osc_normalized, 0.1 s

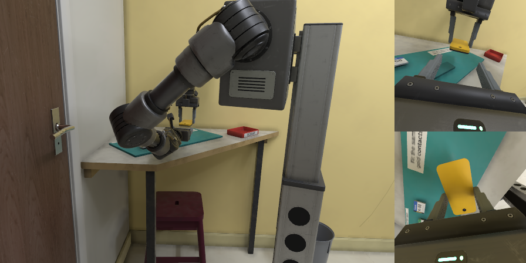R 429 -342 960, 0 0 -100, -99 -14 0, 57. L 406 -225 940, 17 -99 0, -99 -17 0, 78. Base. Camera -55 878 1214, 32 -92 -23, -94 -34 4

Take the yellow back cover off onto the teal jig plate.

[-0.002, -0.001, 0.001, 0.004, 0.001, 0.002, 0.14, 0.007, -0.043, -0.006, 0.000, 0.000, 0.000, -0.42, 0.000, 0.000, 0.000]
